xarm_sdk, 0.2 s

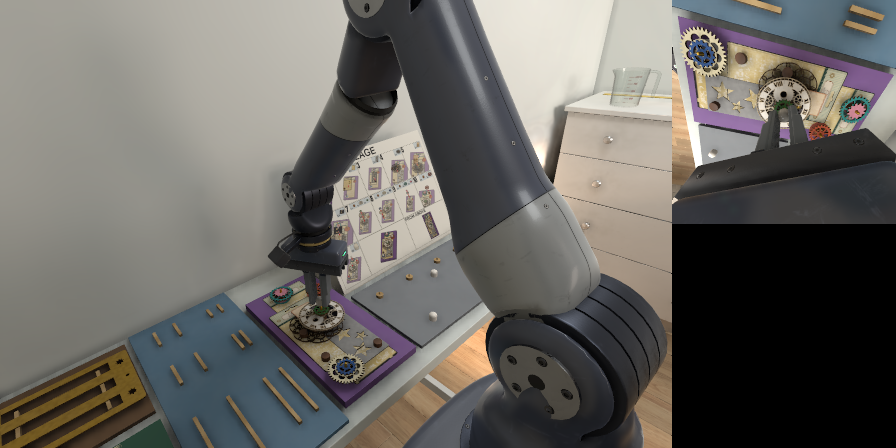R 475 -8 82, 0 0 -100, 86 51 0, 15. Base. Camera -15 310 537, 71 -54 -46, -63 -77 -7
arm.set_servo_cartesian([475.0, -7.8, 82.2, -180.0, -0.2, 120.7])
arm.set_gripper_position(116)
base.move(0.0, 0.0, 0.0)

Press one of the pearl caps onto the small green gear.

arm.set_servo_cartesian([475.5, -8.4, 76.6, -180.0, -0.2, 120.7])
arm.set_gripper_position(1)
